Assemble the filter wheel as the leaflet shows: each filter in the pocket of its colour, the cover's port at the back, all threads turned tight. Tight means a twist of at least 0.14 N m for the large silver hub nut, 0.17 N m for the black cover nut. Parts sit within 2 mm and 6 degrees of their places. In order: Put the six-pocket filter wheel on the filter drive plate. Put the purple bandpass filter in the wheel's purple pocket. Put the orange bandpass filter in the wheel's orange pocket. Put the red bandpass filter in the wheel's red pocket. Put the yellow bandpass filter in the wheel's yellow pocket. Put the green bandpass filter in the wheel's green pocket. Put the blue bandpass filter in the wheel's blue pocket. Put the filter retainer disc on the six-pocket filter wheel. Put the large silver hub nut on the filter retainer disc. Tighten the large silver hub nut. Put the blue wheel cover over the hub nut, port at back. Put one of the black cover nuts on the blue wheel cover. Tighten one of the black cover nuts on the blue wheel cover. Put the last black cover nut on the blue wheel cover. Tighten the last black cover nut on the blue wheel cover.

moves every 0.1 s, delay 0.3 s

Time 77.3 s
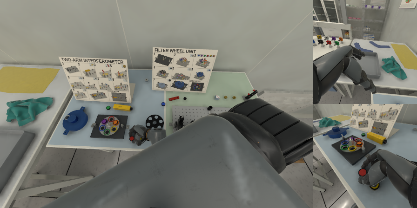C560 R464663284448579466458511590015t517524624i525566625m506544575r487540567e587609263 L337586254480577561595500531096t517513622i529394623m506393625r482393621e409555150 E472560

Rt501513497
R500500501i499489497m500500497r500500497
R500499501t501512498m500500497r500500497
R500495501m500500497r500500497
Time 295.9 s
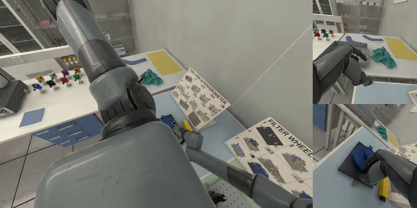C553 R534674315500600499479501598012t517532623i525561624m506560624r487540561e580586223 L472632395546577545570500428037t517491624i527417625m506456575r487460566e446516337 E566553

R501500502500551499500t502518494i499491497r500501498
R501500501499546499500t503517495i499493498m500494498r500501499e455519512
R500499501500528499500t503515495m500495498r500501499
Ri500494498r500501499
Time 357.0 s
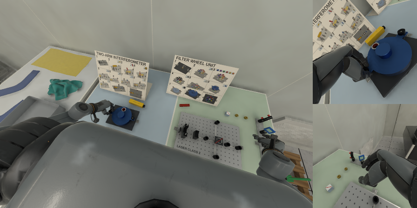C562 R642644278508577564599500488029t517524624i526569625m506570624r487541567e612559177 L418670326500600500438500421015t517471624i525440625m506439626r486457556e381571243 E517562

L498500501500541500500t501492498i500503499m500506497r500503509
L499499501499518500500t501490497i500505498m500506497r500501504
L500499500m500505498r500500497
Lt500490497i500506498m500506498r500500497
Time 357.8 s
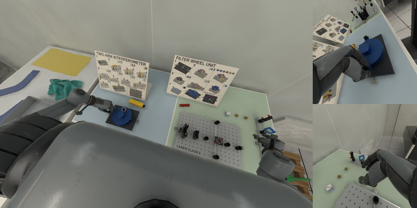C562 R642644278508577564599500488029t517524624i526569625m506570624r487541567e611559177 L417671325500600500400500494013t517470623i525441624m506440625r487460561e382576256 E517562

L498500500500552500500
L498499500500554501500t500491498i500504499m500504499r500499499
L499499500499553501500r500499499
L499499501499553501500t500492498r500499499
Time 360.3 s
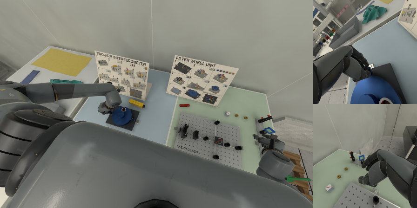C562 R642645278508577564599500488029t517524624i526569625m506570624r487541567e611560177 L416671326500600500600500499014t517471624i525442625m506440625r487459562e388564290 E517562

L500499498500534500500
L500500498500532500500
L500500498500521500500
hold
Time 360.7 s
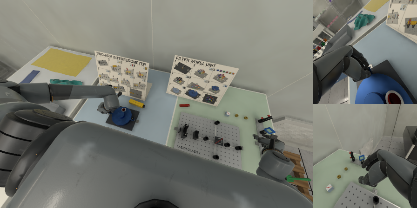C562 R642645278508577564599500488029t517524624i526569625m506570624r487541567e611560177 L416671326500600500594500466014t517471624i525441625m506440625r487459562e386560288 E517562

hold
L499500498500502500500t499496499m500502499
L499499498500503500500t500499500i500501500m500501500
Lt500501500i500499500m500499500
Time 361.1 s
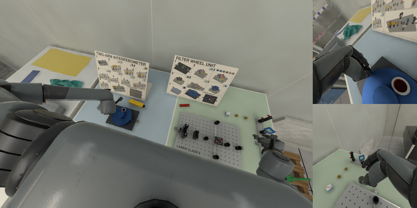C562 R642645278508577564599500488029t517524624i526569625m506570624r487541567e611560177 L417671326500600500586500449014t517471624i525441625m506440625r487459562e385557287 E517562

L499500498t500501500i500499500m500499500
L500501498500499500500t500502500i500498500m500498500
L500502498500493500500t500502500i500498500m500497500
L500502499500473500500t500505500i501493500m500493500r500500501
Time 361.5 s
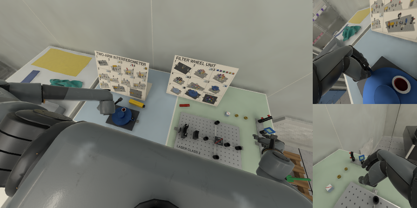C562 R642645278508577564599500488029t517524624i526569625m506570624r487541567e611560177 L416671326500600500585500447017t518473624i525440625m506439625r487459562e384557287 E517562

L500501500500453500500t499502499i501493499m500494499r500501503
L500500501500444500500t499500499m500496499r500501504
L500500501500442499500i500499500
L500500501499442499500m500501500r500500502
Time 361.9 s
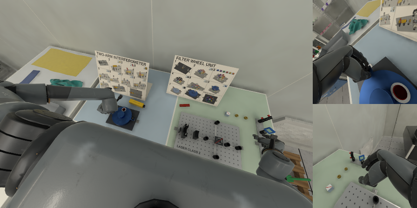C562 R642645278508577564599500488029t517524624i526569625m506570624r487541567e611560177 L416671326500600500599500483026t517476624i525434625m506433625r487459563e387563289 E517562

L499500500499442499500t500499500m500501500
L499500499500443500500r500500501e505518495
L499500499500442500500
L499500499500443499500
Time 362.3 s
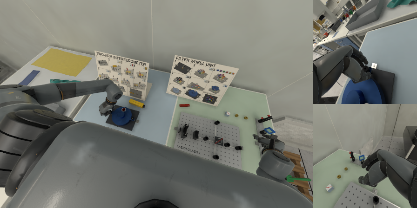C562 R642645278508577564599500488029t517524624i526569625m506570624r487541567e611560177 L416671326500600500576500565026t517475623i525432625m506432625r487460566e390572290 E517562

L499500500500442499500
L500500499500443499500
L500500499500443499500
L499500499501442499500e489505468
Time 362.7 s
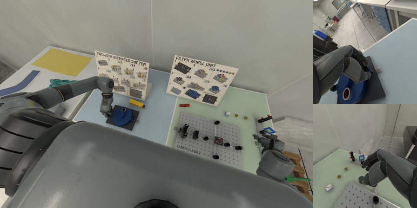C562 R642645278508577564599500488029t517524624i526569625m506570624r487541567e611560177 L416671325500600500499500600025t517474623i525433625m506433625r487460567e390577286 E517562

L500500499501442500500
L500500499501443500500
L501500500501443499500
L501500500501443499500
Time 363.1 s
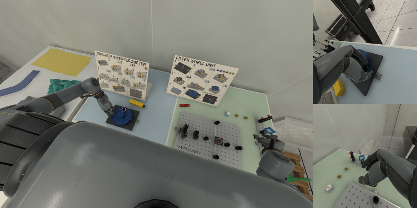C562 R642645278508577564599500488029t517524624i526569625m506570624r487541567e612560177 L417671325499600499422500563025t517474623i525433625m506433625r487460567e386579273 E517562

L501500500501442500500e495496448
L501500500501442500500
L500500500502445500500
L501499500502455500500
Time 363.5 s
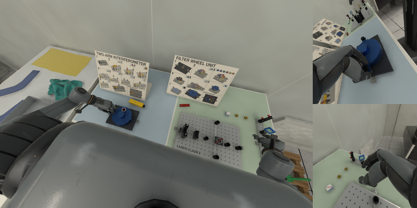C562 R642645278508577564599500488029t517524624i526569625m506570624r487541567e612560177 L417671325500600499402499480025t517474623i525433625m506433625r487460567e383577253 E517562

L501499501502467500500
L502500501501472500500
L504500502501473500500
L505500502501473499500e487454552
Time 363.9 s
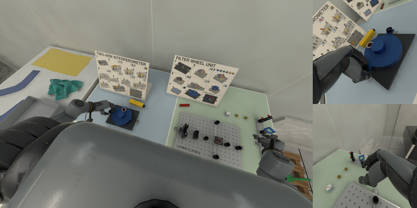C562 R642645278508577564599500488029t517524624i526569625m506570624r487541567e611560177 L417671325500600499437500422025t517474623i525433625m506433625r487460567e381571242 E517562

L502499502501472499500e494460553
L497500500500470501500
L497500499500467501500
L499500500500458500500
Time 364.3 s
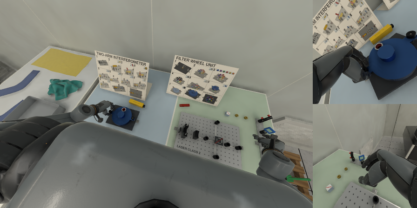C562 R642644278508577564599500488029t517524624i526569625m506570624r487541567e612559177 L418671326501600500475500403025t517474623i525433625m506433625r487460567e377555259 E517562

L500500500500448500500
L501501499500443500500e508544492
L502501499499446500500
L503501500499467500500
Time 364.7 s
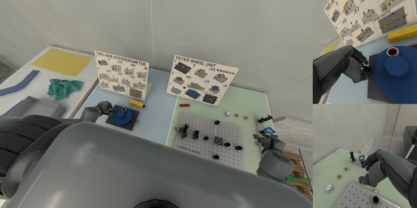C562 R642644278508577564599500488029t517524624i526569625m506570624r487541567e612559177 L417671326501600501537500407025t517474623i525433625m506433625r487460567e378559262 E517562

L503501500499489501500
hold
hold
hold
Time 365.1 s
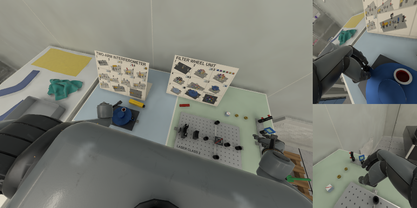C562 R642645278508577564599500488029t517524624i526569625m506570624r487541567e611559177 L417671325500600500578500437025t517474623i525433625m506433625r487460567e381573260 E517562

hold
L501500502
L501500503
hold
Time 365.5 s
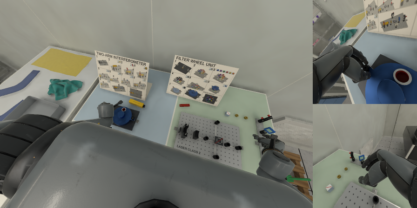C562 R642644278508577564599500488029t517524624i526569625m506570624r487541567e612559177 L417672326500600499578500437025t517474623i525433625m506433625r487460567e381573260 E517562

hold
L500499500501501500500t500499500i500502500m500502500
L500499500501503500500t500496500i499505500m500505500
L500500499500504500500i499505500m500505500
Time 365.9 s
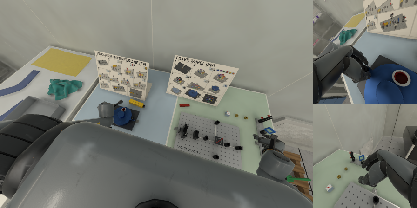C562 R642644278508577564599500488029t517524624i526569625m506570624r487541567e612559177 L417672326500600499578500437025t517474623i525433625m506433625r487460567e381574260 E517562

L500500499500503500500t500496500i500505500m500505500
L500500500500503500500t500499500i500502500m500501500
L500500500500504500500t501489497i500505498m500504498r500500498
L500500500500504500500t502479492i499510496m500509495r500500497
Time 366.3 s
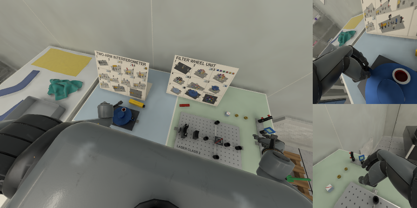C562 R642645278508577564599500488029t517524624i526569625m506570624r487541567e611559177 L417671326500600500575500434017t517471623i525438625m506438625r487460567e381572260 E517562

L500500500500507500500t503475490i499512495m500511494
L499499501500526500500t503477491m500510495r500500497e492473505
L499499502500546500500t503476491i499512496m500512495r500500497
L500498502501556500500t502475490i499512496
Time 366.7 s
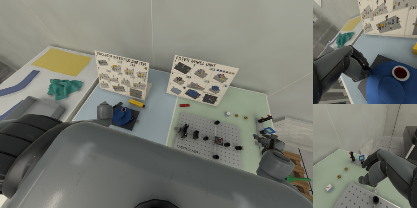C562 R642645278508577564599500488029t517524624i526569625m506570624r487541567e611559177 L418672326500600500570500428012t517468622i525440624m506439623r487460564e380571260 E517562

L500498502501556500500t502476491i499511496r500500497e495465505
L500499501500546500500t502477492i499510497m500509496
L501499501499534500500t501479493i499508497m500508497r500500497
L503499501499529500500t501481494i499507498m500507497r500499497
